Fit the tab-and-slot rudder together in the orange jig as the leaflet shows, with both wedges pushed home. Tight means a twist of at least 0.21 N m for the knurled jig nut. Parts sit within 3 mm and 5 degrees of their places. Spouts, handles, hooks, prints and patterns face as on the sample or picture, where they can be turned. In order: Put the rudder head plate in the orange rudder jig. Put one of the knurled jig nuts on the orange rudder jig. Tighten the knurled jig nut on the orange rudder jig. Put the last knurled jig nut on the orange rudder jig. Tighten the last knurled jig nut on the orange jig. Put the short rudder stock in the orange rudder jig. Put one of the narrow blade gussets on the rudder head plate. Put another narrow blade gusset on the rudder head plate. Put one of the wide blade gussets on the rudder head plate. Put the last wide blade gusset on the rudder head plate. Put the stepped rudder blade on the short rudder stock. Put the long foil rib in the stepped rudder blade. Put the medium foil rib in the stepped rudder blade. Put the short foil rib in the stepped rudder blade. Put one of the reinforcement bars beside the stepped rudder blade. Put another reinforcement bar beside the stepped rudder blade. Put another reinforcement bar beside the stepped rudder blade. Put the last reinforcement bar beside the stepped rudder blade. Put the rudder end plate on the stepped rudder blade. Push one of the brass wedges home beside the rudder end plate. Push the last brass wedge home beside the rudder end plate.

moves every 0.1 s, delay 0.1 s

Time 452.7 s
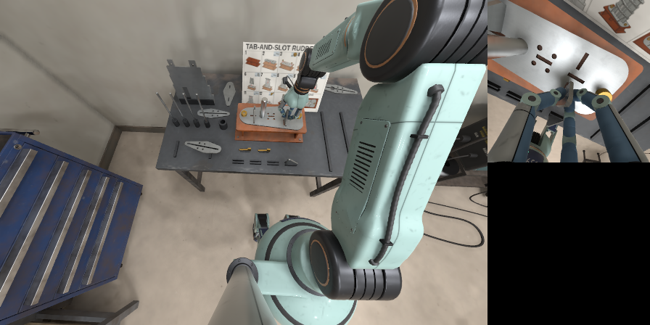C569 R550652366493600500600507496003t500487647i506505646m494505646e554532300

R498505502497501498500
R499505501
R499505500499500500500
R500505500
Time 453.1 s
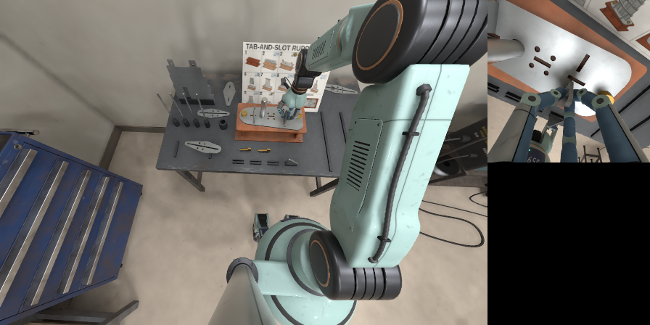C569 R550655366495600497600505495003t500487647i506505646m494505646e554534302

R500503500
Rt500508496
R499500500
hold
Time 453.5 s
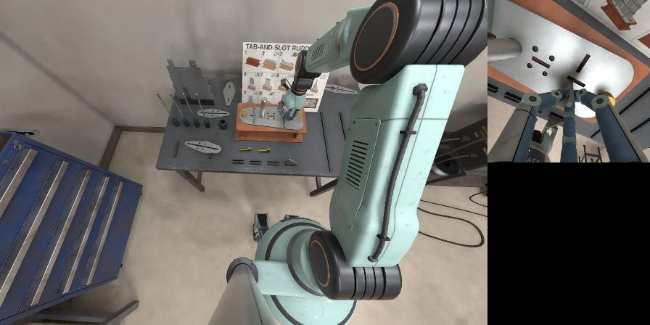C569 R550656366495600496600505495000t500490646i505504645m495504645e554535303

hold
R500500500
Rt500510495
hold
Rt500506498i495496497m505496497
R500501500t500501500i500499500m500499500
Rt500498500i502501500m498501500
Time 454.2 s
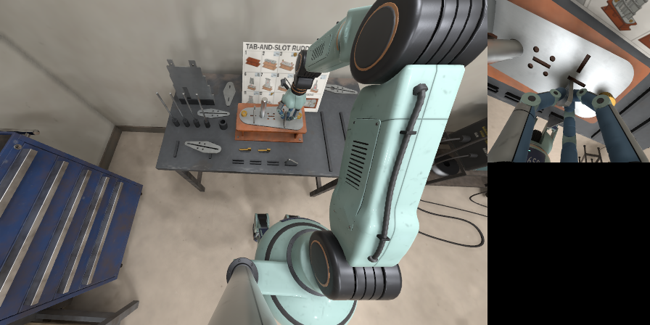C569 R550655366495600496600505495003t500487647i506505646m494505646e554535303

Rt500496500i503502500m497502500
Rt500494499i507503500m493503500
Ri507503500m493503500
Rt500499499
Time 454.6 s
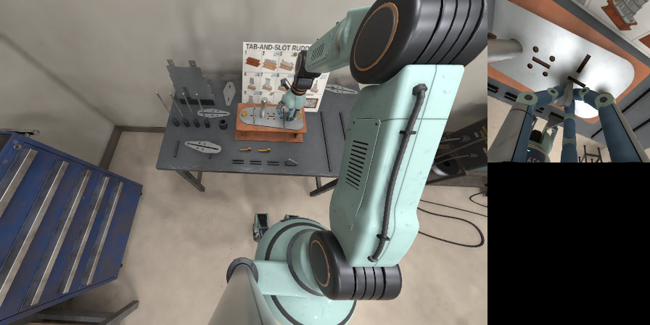C569 R550656366495600496600505495013t500482647i510507646m490507646e554535303

hold
Rt500502500
Rm499500500
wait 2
R500489500i501500500
